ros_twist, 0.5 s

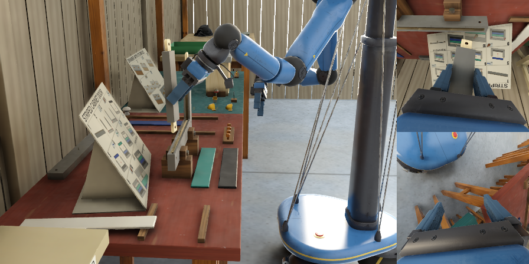R 341 -221 1, 8 56 -83, 19 81 56, 94. L 602 633 260, 66 -4 -75, 15 99 8, 49. Base. Camera 403 1893 555, 10 -95 -30, -99 -10 -1

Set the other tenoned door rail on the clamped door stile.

right_twist: {linear: {x: 0.000, y: 0.000, z: 0.000}, angular: {x: 0.00, y: 0.00, z: 0.00}}
right_gripper: {position: 0.094}
left_twist: {linear: {x: -0.019, y: 0.080, z: -0.036}, angular: {x: -0.15, y: -0.11, z: 0.26}}
left_gripper: {position: 0.039}
cmd_vel: {linear: {x: 0.000, y: 0.000}, angular: {z: 0.000}}
